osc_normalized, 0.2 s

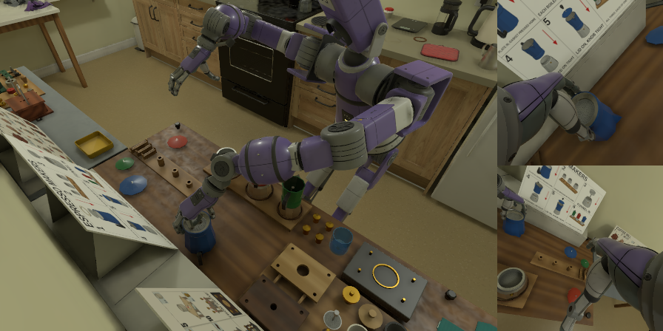R 461 -340 303, 0 0 -100, 100 0 0, 96, tips 15 -37 106, 21 130 107, 4 130 108, -13 130 104. L 684 6 100, -1 0 -100, -99 15 1, 81, tips 15 2 125, 24 -95 126, 6 -94 125, -10 -40 66. Base. Camera 865 512 832, -42 -58 -70, -81 59 0

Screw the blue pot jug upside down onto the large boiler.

[0.000, 0.000, 0.000, 0.000, 0.000, 0.000, -1.00, 0.000, 0.000, 0.000, 0.000, 0.000, 0.000, 0.000, 0.000, 0.000, 0.000, 0.000, 0.000, 0.003, 0.000, -0.001, 0.000, 0.000, 0.000, -0.35, 0.001, -0.088, 0.005, -0.006, 0.024, 0.005, 0.000, 0.051, -0.003, 0.000, 0.001, -0.016, 0.000, 0.000, 0.000]
